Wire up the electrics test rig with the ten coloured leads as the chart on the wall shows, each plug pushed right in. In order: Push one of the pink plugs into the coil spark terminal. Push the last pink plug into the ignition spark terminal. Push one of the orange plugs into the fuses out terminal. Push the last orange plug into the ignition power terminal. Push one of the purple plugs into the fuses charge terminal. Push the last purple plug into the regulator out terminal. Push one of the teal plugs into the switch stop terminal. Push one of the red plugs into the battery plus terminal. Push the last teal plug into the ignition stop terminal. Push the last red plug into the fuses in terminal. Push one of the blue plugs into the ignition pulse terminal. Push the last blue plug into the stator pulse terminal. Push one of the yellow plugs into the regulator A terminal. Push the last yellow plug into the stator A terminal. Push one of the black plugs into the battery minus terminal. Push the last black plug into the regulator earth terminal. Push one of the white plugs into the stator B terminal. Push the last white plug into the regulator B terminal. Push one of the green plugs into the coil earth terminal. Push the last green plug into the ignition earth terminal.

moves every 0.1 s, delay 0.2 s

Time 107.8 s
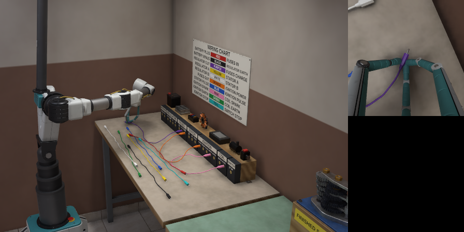C520 R421738893470594519555500584004t500482698i505501700m499502698e423668791

R521483486500535500500i474487487m521487489
R521488485500537500500e523483467
R521490485501538501500e521481467
R521490485500538501500e516480472
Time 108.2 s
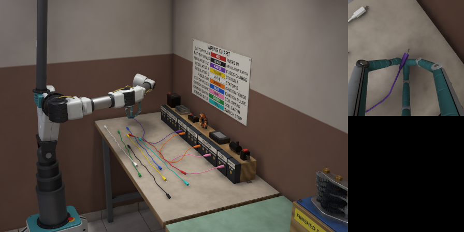C520 R427730891477594527576500565005t500482698i505501700m498502699e431661782

R521491486500538501500
R520490486500538500500
R520491487500538500500t500518494i471485484m524486487
R521491487500538500500t500516495i474487487m521487489
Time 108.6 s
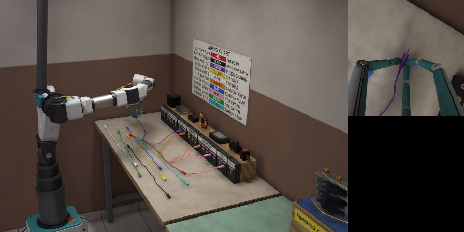C520 R435727886490593534596500528005t500482698i505501700m498502699e437655772

R523492486500538500500t500518494i471485484m524486487
R525493486500538500500t500516495i473486486m521487488
R528494484499538500500t500518494i471485484m524486487
R532496483499538500500t500516495i473486486m521487488
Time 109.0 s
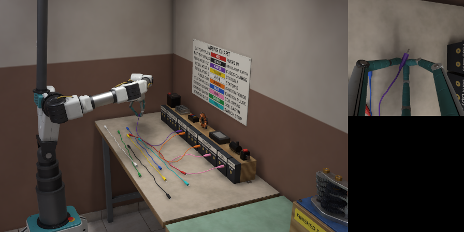C520 R443724882505593535599500486004t500482698i505501700m498502699e439647767

R536497482499538500500i474487487m521487489
R540498482500539499500
R542499481500539499500
R543500481500538499500
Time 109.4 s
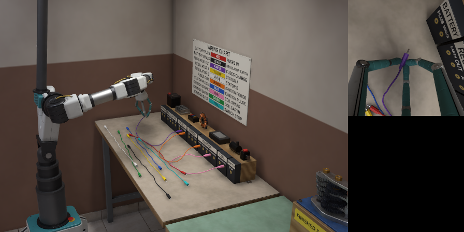C520 R454723876518594530585500447005t500482698i505501700m498502699e438642766

R543504484500536499500
R543509488500531499500
R539516494500524499500
R532519501
